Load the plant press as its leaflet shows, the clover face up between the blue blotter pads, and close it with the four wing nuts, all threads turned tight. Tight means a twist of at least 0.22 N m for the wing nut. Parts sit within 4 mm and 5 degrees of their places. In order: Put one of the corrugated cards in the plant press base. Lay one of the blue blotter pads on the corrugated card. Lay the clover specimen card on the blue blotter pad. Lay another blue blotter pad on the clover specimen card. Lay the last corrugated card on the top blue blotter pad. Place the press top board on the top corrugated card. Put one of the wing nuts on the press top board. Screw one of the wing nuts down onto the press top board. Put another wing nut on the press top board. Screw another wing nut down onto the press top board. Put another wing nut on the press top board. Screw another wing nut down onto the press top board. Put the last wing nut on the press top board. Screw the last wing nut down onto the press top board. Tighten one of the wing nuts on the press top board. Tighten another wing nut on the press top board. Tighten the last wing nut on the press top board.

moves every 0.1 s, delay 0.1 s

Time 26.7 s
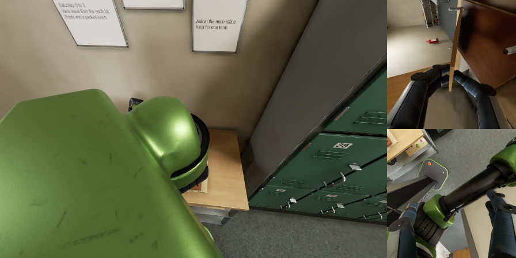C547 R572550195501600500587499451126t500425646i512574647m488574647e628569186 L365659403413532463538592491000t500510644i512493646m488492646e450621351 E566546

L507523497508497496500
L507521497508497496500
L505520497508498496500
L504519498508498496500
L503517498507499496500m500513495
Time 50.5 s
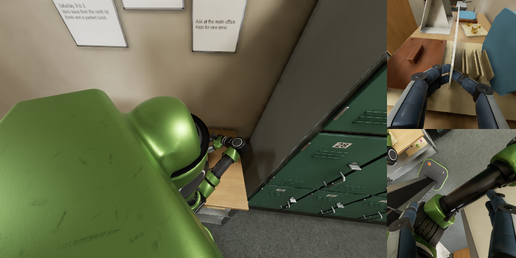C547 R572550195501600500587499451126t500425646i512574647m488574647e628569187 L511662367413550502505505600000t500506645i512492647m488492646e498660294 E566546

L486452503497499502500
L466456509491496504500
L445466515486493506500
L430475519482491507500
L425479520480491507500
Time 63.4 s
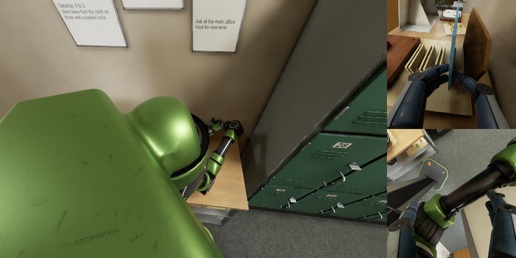C547 R572550195501600500587499451126t500425646i512574647m488574647e628569187 L514662400413550503505502600003t500509646i512489647m488489647e510653314 E566546

Lt500482490i500512494m500513494
Lt500482490i500513494m500513494
L499500500
hold
Li500513494
L499499500t500484492
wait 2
L499487500
L498473500
L493458500500499500500
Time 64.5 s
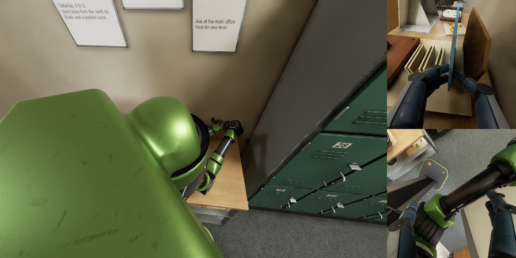C547 R572550195501600500587499451126t500425646i512574647m488574647e628569186 L514661400413550503504503600000t500506644i512490646m488490646e510653314 E566546

L485451500501497499500
L463455501504492497500
L442464502507487496500
L426473502508482496500
L421477502507481497500
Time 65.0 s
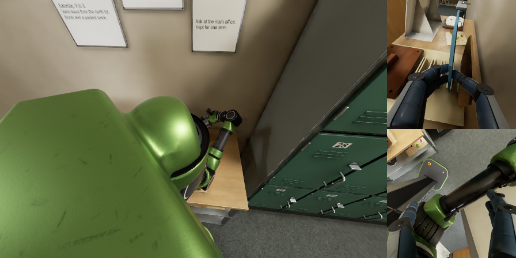C547 R571550195501600500587499451126t500425646i512574647m488574647e628569187 L503644400415553498497499600000t500506644i512490646m488490646e509652318 E566546

L421478503501482499500
L422478503494486502500
L423479503483490505500
L424480503474495507500
L425481503468499506500
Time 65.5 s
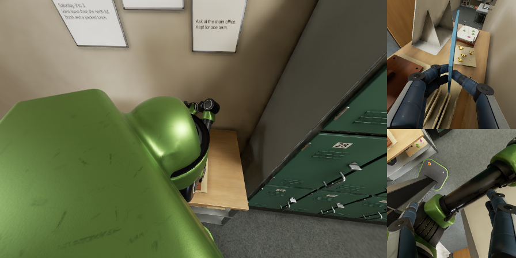C547 R572550195501600500587499451126t500425646i512574647m488574647e628569186 L471635401418553477474501596000t500506644i512490646m488490646e500650326 E566546

L426483503466501504500
L427486503465502502500
L429489502465503500500
L431494501464505499500
L433499501465505497500
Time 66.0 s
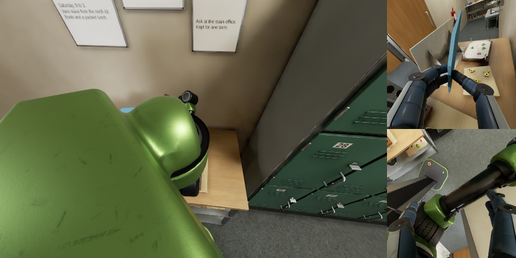C547 R572550195501600500587499451126t500425646i512574647m488574647e628569186 L440628402416532456472545585000t500506644i512490646m488490646e490645336 E566546

L434503501465506495500
L434505501466507493500
L434505500467508490500
L433505500468508488500
L433505500468509487500
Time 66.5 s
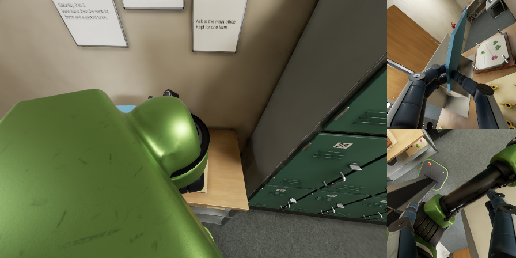C547 R572550195501600500587499451126t500425646i512574647m488574647e628569186 L412629403414514452484583553000t500506644i512490646m488489646e478640342 E566546

L432505500469510485500
L432505500471511483500t500485493i500514493m500515494
L433504500472511481500
L435503500474511480500
L439503499475511480500
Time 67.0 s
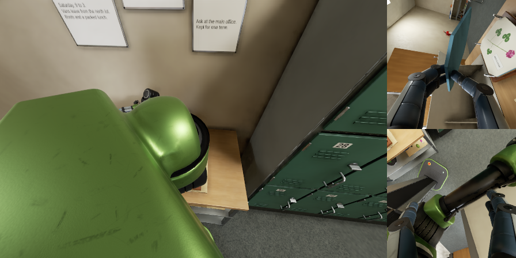C547 R572550195501600500587499451126t500425646i512574647m488574647e628569186 L384632403410513458509599511000t500506644i512490646m488489646e463631348 E566546

L449502499480509482500
L462501499484507485500
L478500499491504490500
hold
hold
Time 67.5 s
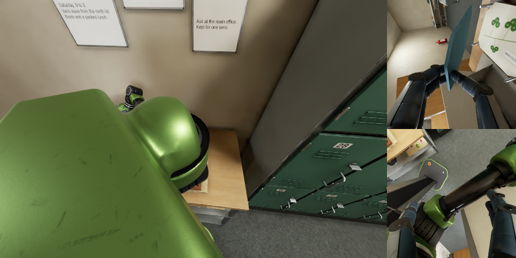C547 R572550195501600500587499451126t500425646i512574647m488574647e629569186 L364633404410524464533593481000t500506644i512490646m488489647e450618353 E566546

hold
hold
hold
Lt500486493m500516492
hold
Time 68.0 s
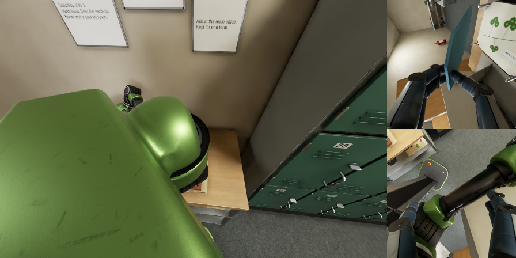C547 R572550195501600500587499451126t500425646i512574647m488574647e628569186 L363633404410525464534592480000t500506644i512490646m488489647e449617353 E566546

L500498498
hold
hold
hold
L496511499501500499500
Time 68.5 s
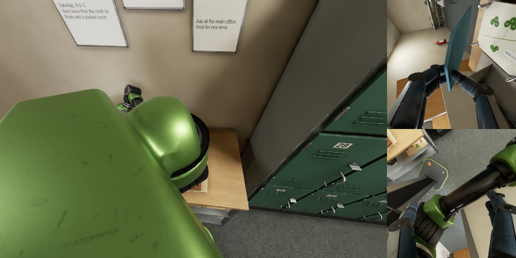C547 R572550195501600500587499451126t500425646i512574647m488574647e628569186 L363633404410525464534592480000t500506644i512490646m488489646e449617353 E566546

L493522499502499498500
L491531499503498498500
L492533499503498498500
L495531498503498499500
L500528498503499500500
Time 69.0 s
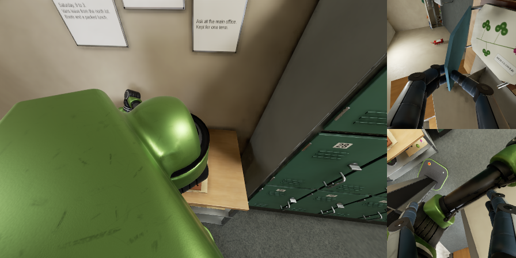C547 R572550195501600500587499451126t500425646i512574647m488574647e628569186 L361643404412528463536592483000t500506644i512490646m488489646e448616353 E566546

L505525497505498501500
L510525497507497500500
L512525497508496500500
L511525497509496499500
L509525497509497499500
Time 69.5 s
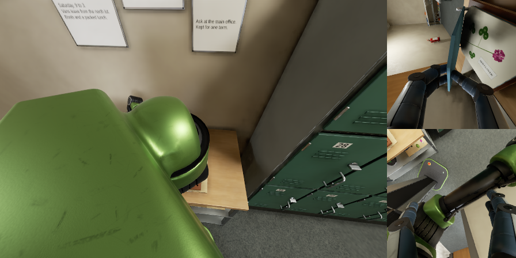C547 R572550195501600500587499451126t500425646i512574647m488574647e628569186 L364654403413531461536593492000t500506644i512490646m488490646e449619352 E566546

L508523497508498499500
L506522497507498499500
L504520498507499499500
L503519498507499499500
L502518498507499499500
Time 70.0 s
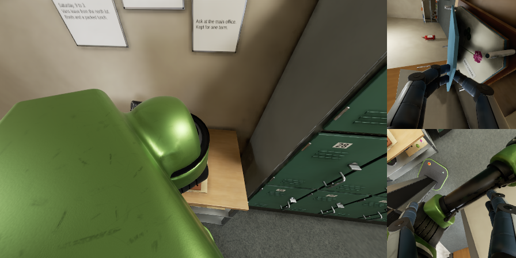C547 R572550195501600500587499451126t500425646i512574647m488574647e628569187 L368664403415536462537593504000t500507645i512491645m488491645e451624349 E566546

L502517498506499500500
L502518497506499500500m500513495
L502517497506499500500
L502514497506500499500
L501510498504500499500
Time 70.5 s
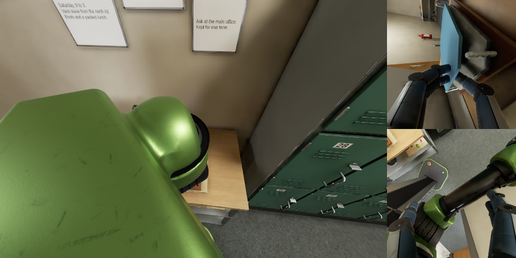C547 R572550195501600500587499451126t500425646i512574647m488574647e628569186 L369672403415539464537592513000t500508645i512491645m488491645e453628346 E566546

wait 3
Lt500482491i500511495m500512495
hold
L499498499t500491496i500506498m500506498
L499498498t500501500i500501500m500501500
L499497498t500502500i500499500m500499500
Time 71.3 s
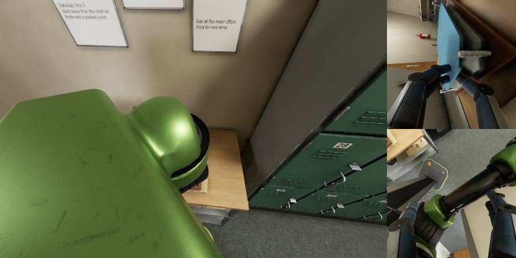C547 R572550195501600500587499451126t500425646i512574647m488574647e628569186 L370674402415540465538591515000t500509646i512491645m488491645e454629345 E566546

L500497498t500502500i500497500m500497500
L502497498t500502499i500496500m500495500
L505497497t500509499i500491500m500490500
L509497496t500519499i500484501m500484501
L512497496t500519499i500487501m500487501
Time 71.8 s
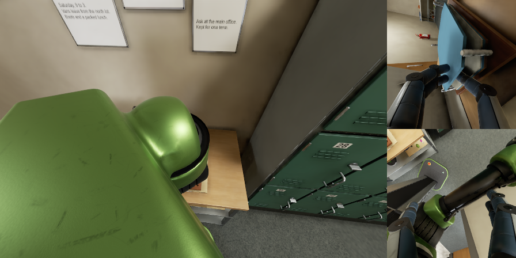C547 R572550195501600500587499451126t500425646i512574647m488574647e628569186 L370673402416541465538591515010t500514646i512487645m488487645e454630344 E566546

L514495496t500516499i500491501
L516495496t500513500i500496501
L514488497t500510500
L509477498t500500501
L506462498501499501500t500494501
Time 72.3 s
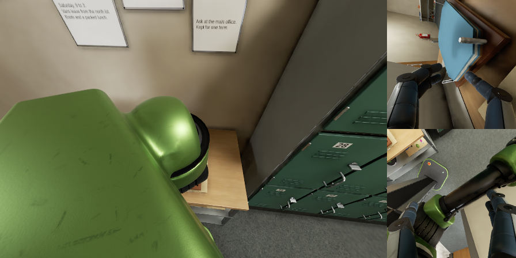C547 R572550195501600500587499451126t500425646i512574647m488574647e628569187 L376671401416541465538591515044t500535644i512474646m488474646e457634342 E566546

L506448498503498502500t500492501
L512438499509496506500
L520433500517493511500
L529432500524491516500
L535430500529489518500
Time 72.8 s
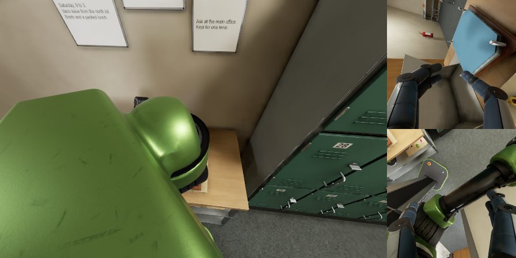C547 R572550195501600500587499451126t500425646i512574647m488574647e628569187 L380650401414539466532591524037t500528645i512474647m488474646e460635342 E566546

L545437500531488516500
L556447501532489514500
L568465502530492510500
L577480503526495508500
L581492503523497505500
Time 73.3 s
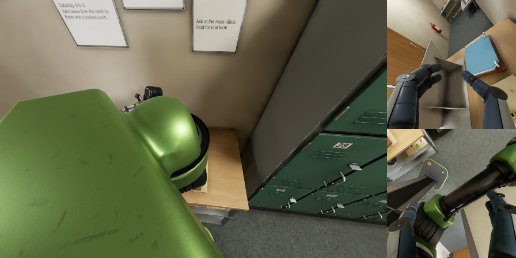C547 R572550195501600500587499451126t500425646i512574647m488574647e628569187 L400625402411535469507576565037t500528645i512474647m488474646e471641340 E566546

L583498503521499503500
L583500502520500501500
L583501502520501499500
L582501502520501498500
L582501503519502497500
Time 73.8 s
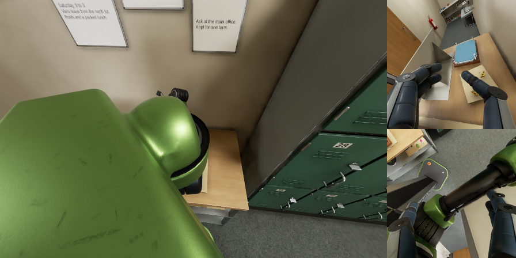C547 R572550195501600500587499451126t500425646i512574647m488574647e628569187 L435624404410539480503552586037t500528645i512474647m488474646e487647333 E566546

L582500503518503496500
L583500503518503495500
L583501502517504494500
L582501502517504493500
L582500502516504493500
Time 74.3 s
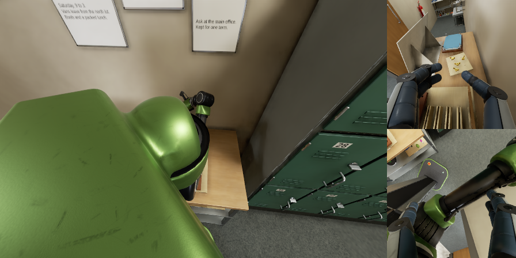C547 R572550195501600500587499451126t500425646i512574647m488574647e628569187 L471625406412548495509526596037t500528645i512474647m488474646e500649329 E566546

L582500503515503493500
L582501503514503492500
L582503503513503492500
L577512503511501494500
L568528503507498497500
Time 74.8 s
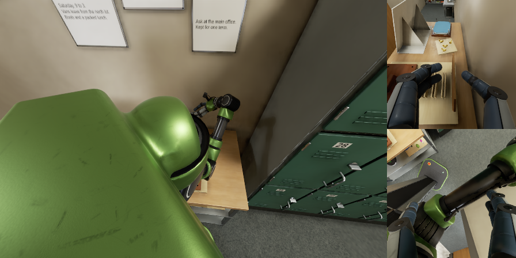C547 R572550195501600500587499451126t500425646i512574647m488574647e628569187 L506625408418556511516503599037t500528645i512474647m488474646e513647327 E566546

L550548502503495501500
L530564502499493504500
L513568501496493507500
L503560500496493507500
L500543499496496506500
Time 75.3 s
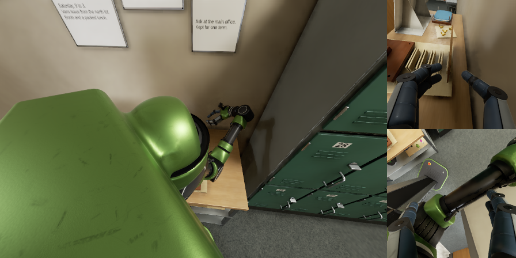C547 R571550195501600500587499451126t500425646i512574647m488574647e628569186 L526645410416554508509499600037t500528645i512474647m488474646e520645325 E566546

L499523499498498503500
hold
hold
hold
hold
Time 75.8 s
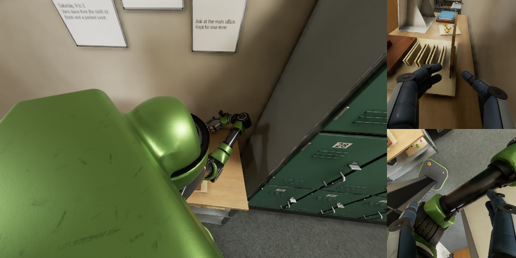C547 R571550195501600500587499451126t500425646i512574647m488574647e628569186 L526656410413549503505503600037t500528645i512474647m488474646e520646325 E566546

L493502500t500495500i500505500m500504501
L486506501
L481509501t500495500i500505500m500504500
L480509501t500495500i500505500m500506500
L481509500t500495500i500505500m500506500
L482508500t500495500i500505500
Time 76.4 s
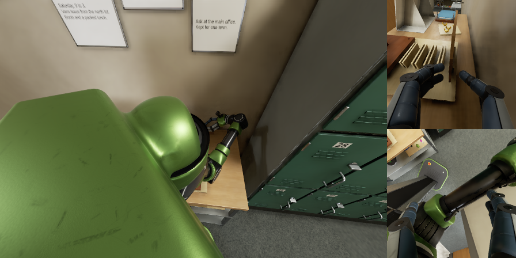C547 R571550195501600500587499451126t500425646i512574647m488574647e628569186 L521659410413550503505503600027t500522645i512479647m488478647e517647323 E566546

L484508500t500495500i500505500m500506500
L486507500t500495500i500505500m500506500
L490505500t500495500i500505500m500506500
Lt500495500i500505500m500506500
Lt500495500i500505500m500506500
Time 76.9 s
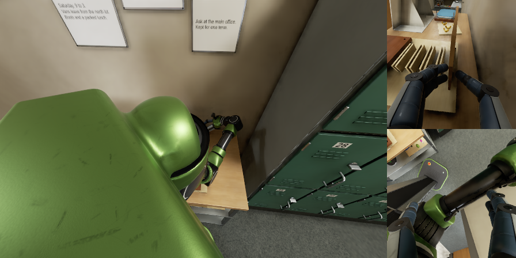C547 R572550195501600500587499451126t500425646i512574647m488574647e628569186 L515662410413550503505503600011t500515645i512486647m488487647e514649321 E566546

Lt500495500i500505500m500506500
Lt500495500i500505500m500503500
Lt500500499i500506500m500501499
Lt500495497i500504498m500506497
Lt500488494i500509495m500511495
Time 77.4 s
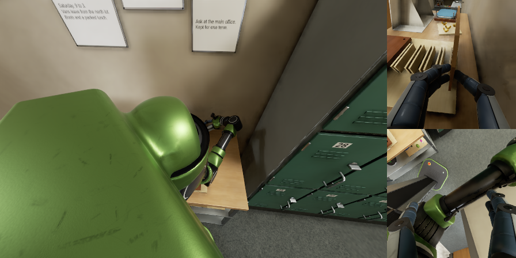C547 R572550195501600500587499451126t500425646i512574647m488574647e628569186 L515662410413550503505503600004t500511646i512492648m488491647e513649321 E566546

L499493499t500481490i500512493m500516493
L500481499t500480490i500513493m500516493
L497467499
L492455500498499500500t500482491
L476457499493498502500
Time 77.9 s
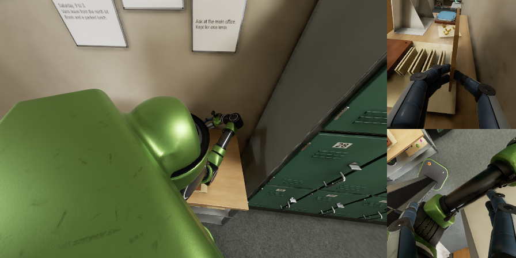C547 R571550195501600500587499451126t500425646i512574647m488574647e628569186 L514656410413550503505503600000t500509645i512492646m488492647e514649322 E566546

L454468499486497505500i500514493
L434483498480496508500
L423490498477496508500
L420493497476496507500
L421493497475497506500
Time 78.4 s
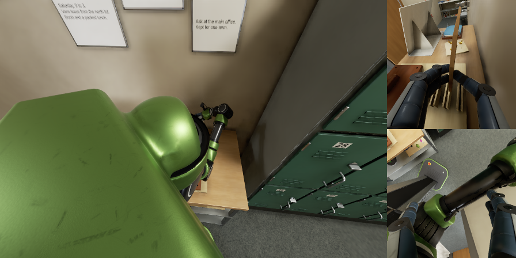C547 R571550195501600500587499451126t500425646i512574647m488574647e628569186 L492645410410542488499527596000t500509645i512492646m488492647e509648326 E566546

L422493497474497505500
L422493497474498503500
L421493497474498501500
L420493496474499500500
L420493496474500499500
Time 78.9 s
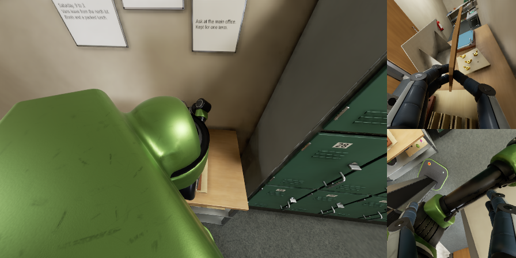C547 R572550195501600500587499451126t500425646i512574647m488574647e628569186 L459642408409529471494560580000t500509644i512492646m488492647e498648331 E566546

L421493496475501497500
L422493496475502495500
L421492496476502493500
L421492496476503492500
L421492496477504491500
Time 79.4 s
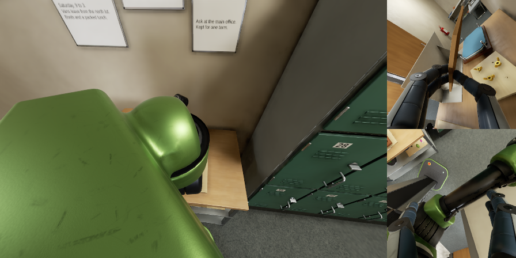C547 R572550195501600500587499451126t500425646i512574647m488574647e628569186 L426639407410522463499585552000t500509644i512492646m488492647e485644337 E566546

L421492495477505489500
L421491495478506487500
L421491495478506485500
L421491495478507484500
L423491495478508482500
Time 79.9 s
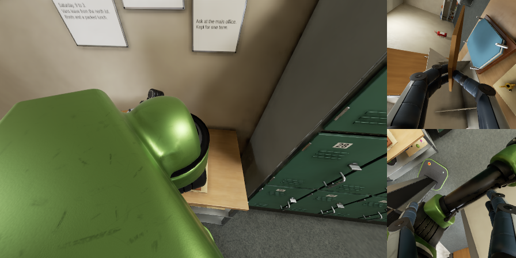C547 R572550195501600500587499451126t500425646i512574647m488574647e628569186 L393636405411525462518596520000t500509644i512492646m488492647e468635345 E566546

L425491495479509480500
L435492496481508480500
L450494496484506483500
L468495497488504487500
hold
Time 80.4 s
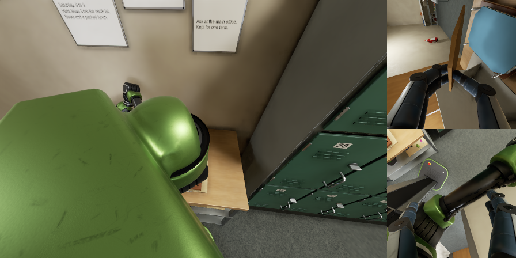C547 R572550195501600500587499451126t500425646i512574647m488574647e629569186 L366634404415537462544589489000t500509644i512492646m488492647e449617354 E566546

hold
L499499499t500483492i500515493m500516492
hold
hold
L501512498501500504500
L503524498502500507500
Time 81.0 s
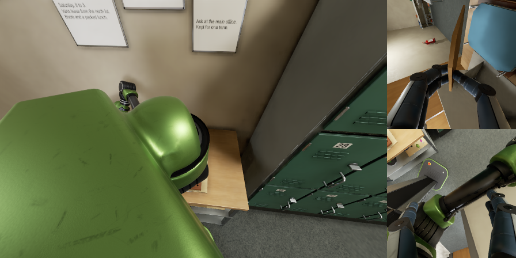C547 R572550195501600500587499451126t500425646i512574647m488574647e628569186 L363633404416539461547587486000t500509644i512492646m488492647e445611355 E566546

L505536497502500510500
L505538497502500511500
L504539497502500511500
L504537498502500510500
L503533498503500507500
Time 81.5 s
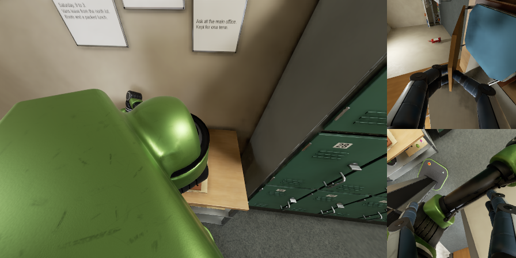C547 R572550195501600500587499451126t500425646i512574647m488574647e628569186 L364646403412529462536592488000t500509644i512492646m488492647e450619352 E566546

L503528498503499504500
L503523498505498500500
L505520498506498497500
L505519498508498495500
L505519498508498495500
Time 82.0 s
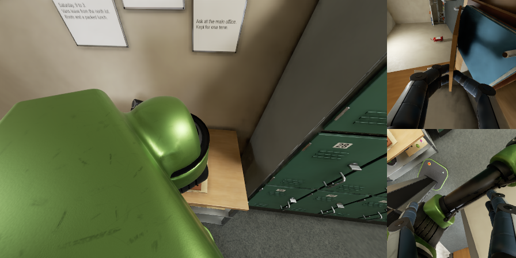C547 R572550195501600500587499451126t500425646i512574647m488574647e628569186 L366658403412526461531595493000t500509644i512492646m488492647e452623350 E566546

L504517498508498495500
L503515498507498496500
L502514498507498496500
L502513498506498496500
L501513498506499496500
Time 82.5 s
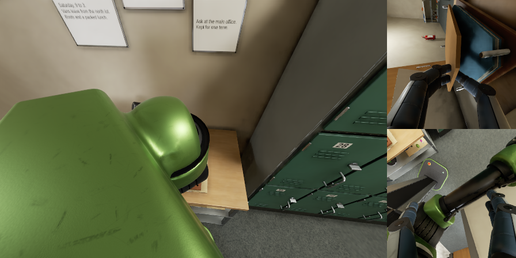C547 R572550195501600500587499451126t500425646i512574647m488574647e628569186 L368666403415536462537593504000t500510645i512493646m488493646e452625348 E566546

L501512498506499496500
L501512498505499497500i500514494m500514494
L501510498505499497500
hold
L500503498502500498500
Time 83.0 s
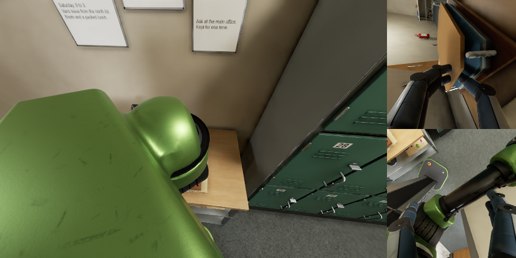C547 R572550195501600500587499451126t500425646i512574647m488574647e628569186 L369671403417542464541590512001t500511646i512493646m488493646e452627347 E566546

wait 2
Lt500480490i500513494m500512495
hold
Lt500490496i500507498m500506498
L499498499t500501500i500500501m500501500
L499497499t500501500i500498500m500499500
L500496499t500502500i500497500m500497500
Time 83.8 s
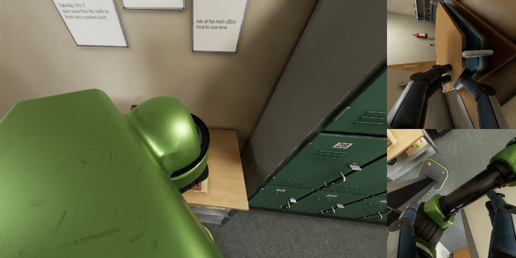C547 R572550195501600500587499451126t500425646i512574647m488574647e628569186 L369672402418544464542590514003t500513646i512493646m488493646e452628346 E566546

L502497498t500502499i500496500m500496500
L505497497t500507499i500491500m500490500
L509497497t500515498i500484500m500482500
L512497496t500512499
L514495496i500489501
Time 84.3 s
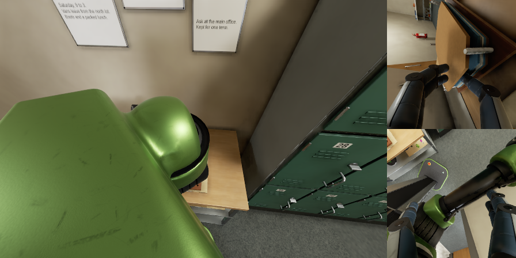C547 R572550195501600500587499451126t500425646i512574647m488574647e628569186 L371671402418544464542590514019t500520646i512485646m488484646e453629345 E566546

L515494496t500506501
L512496496t500503501m500499501
L506502497501500499500t500500501
L500510496501500498500t500498500
L496513497501500497500
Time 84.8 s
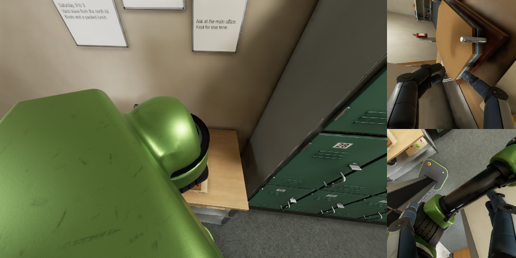C547 R572550195501600500587499451126t500425646i512574647m488574647e628569187 L376670401418545465543589514039t500529646i512474647m488474647e456633343 E566546

L496511497
hold
L499502499
hold
hold
